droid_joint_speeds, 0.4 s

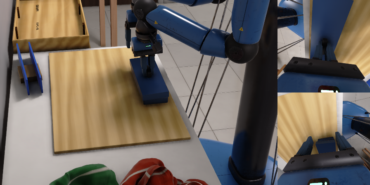R joints -13 -18 127 0 -108 -76, 310 -161 823, 0 0 -100, -100 0 0, 76. L joints -40 -4 110 4 -108 -49, 314 2 798, -7 -2 -100, 100 0 -7, 14. Torso joints 673. Base. Camera 611 1307 1550, -17 -83 -53, -98 19 2

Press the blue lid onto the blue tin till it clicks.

[0.00, 0.00, 0.00, 0.00, 0.00, 0.00, 0.19, -0.05, -0.02, 0.00, -0.04, 0.04, 0.04, 0.92, 0.000, 0.000, 0.000, 0.000]
